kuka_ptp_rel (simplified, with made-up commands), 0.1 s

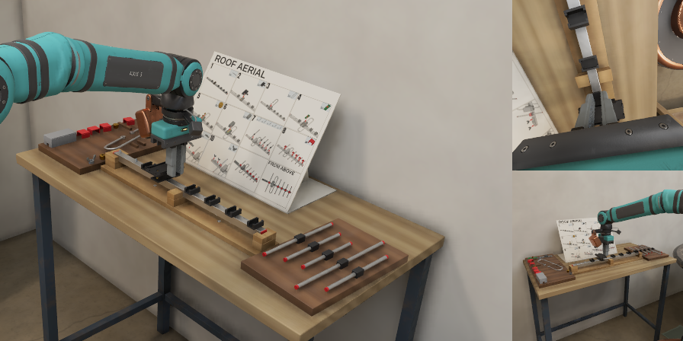R joints -51 2 104 0 74 -76, 446 470 83, 0 0 -100, -80 -60 0, 13. Camera 337 -895 731, 19 89 -42, 98 -18 8

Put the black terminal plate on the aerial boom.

PTP_REL {A1 -0.01, A2 0.05, A3 0.21, A4 0.00, A5 -0.27, A6 0.01}
GRIP(0.0)
